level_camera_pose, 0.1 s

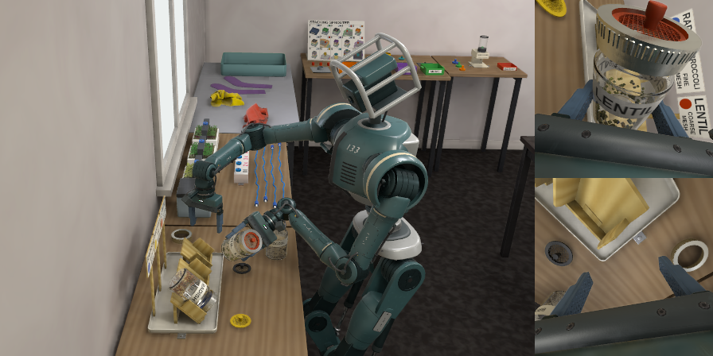R -186 1071 1814, 1 100 0, -89 1 45, 96. L -72 1056 1655, -75 39 -53, -59 -76 28, 76. Base. Camera 1193, 1 44 90, 100 -2 0
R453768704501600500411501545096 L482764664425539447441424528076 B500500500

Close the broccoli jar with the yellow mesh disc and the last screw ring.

R445770713501600501400501507096 L475761669420540455460409492066
